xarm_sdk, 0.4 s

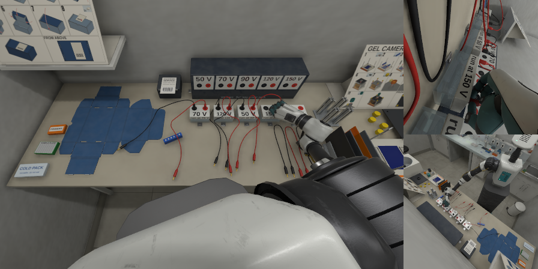R 425 -558 65, 88 -35 -32, 39 92 9, 0, tips 14 37 105, 18 56 109, 7 45 62, -10 44 55, -22 42 51. Base. Head -20 60. Camera 49 -28 714, 47 -17 -87, -34 -94 0
arm.set_servo_cartesian([425.2, -558.2, 65.1, 164.6, 70.7, 142.4])
arm.set_gripper_position(0)
arm.move_thumb(14.4, 37.0, 104.6)
arm.move_index(18.4, 56.3, 108.6)
arm.move_middle(6.8, 45.3, 62.3)
arm.move_ring(-10.4, 43.6, 55.4)
arm.move_little(-22.2, 41.8, 50.9)
base.move(0.0, 0.0, 0.0)
head.move(-20.1, 60.2)

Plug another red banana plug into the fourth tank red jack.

arm.set_servo_cartesian([423.5, -554.6, 68.7, 180.4, 71.4, 157.3])
arm.set_gripper_position(32)
arm.move_thumb(14.3, 32.9, 105.0)
arm.move_index(18.0, 60.0, 108.5)
arm.move_middle(6.8, 45.3, 61.9)
arm.move_ring(-10.4, 43.7, 55.1)
arm.move_little(-21.7, 41.7, 51.2)
